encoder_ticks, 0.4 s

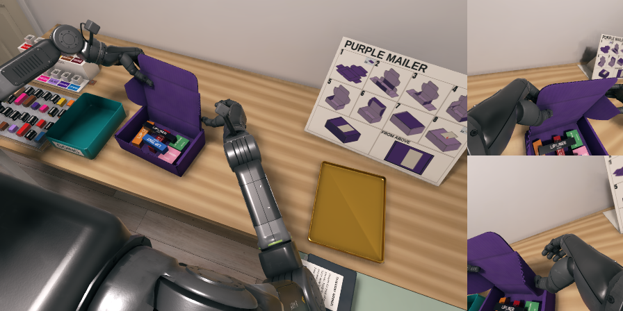R joints 19 22 -36 102 18 -37 84, 521 -21 145, 28 83 -48, 95 -31 0, 45, tips 15 17 124, 21 77 125, 4 77 125, -13 78 122, -28 79 109. L joints 43 43 -40 81 89 -54 21, 551 181 176, -17 -71 -69, -99 15 8, 0, tips 16 -39 125, 24 -51 126, 4 -52 125, -13 -52 121, -28 -49 110. Torso joints 375. Base. Camera 9 -253 754, 54 18 -83, 33 -94 2
2266,2301,1641,3209,2249,1631,3009,45,15,17,124,21,77,125,4,77,125,-13,78,122,-28,79,109,2541,2536,1591,2965,3065,1437,2283,0,16,-39,125,24,-51,126,4,-52,125,-13,-52,121,-28,-49,110,375,0,0,2048

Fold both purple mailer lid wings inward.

2405,2361,1489,3129,2481,1728,2903,42,15,20,124,21,74,125,4,75,125,-13,74,122,-28,77,109,2540,2536,1591,2965,3064,1438,2286,0,17,-69,111,19,-32,117,5,-46,122,-12,-48,120,-26,-48,109,375,0,0,2048
